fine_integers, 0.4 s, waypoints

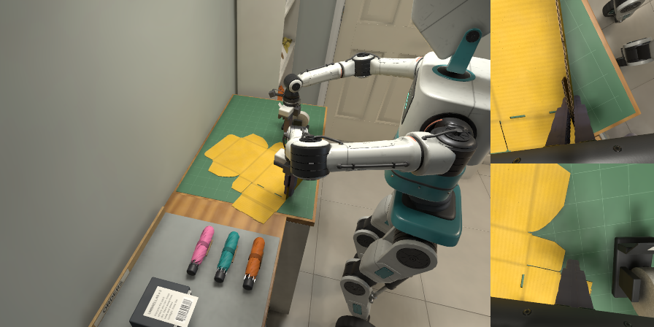R 553 -171 39, 0 0 -100, -8 -100 0, 0. L 419 146 27, 0 0 -100, -99 15 0, 7. Base. Camera 215 923 851, 34 -67 -66, -89 -46 1
55324,-17074,3864,31379,-1179,-30,0,41896,14604,2687,20496,-23765,20,712,0,0,0

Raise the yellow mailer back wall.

55430,-16704,1343,31374,-1316,-30,0,41964,14714,1594,20482,-23860,-23,0,7,9,-1
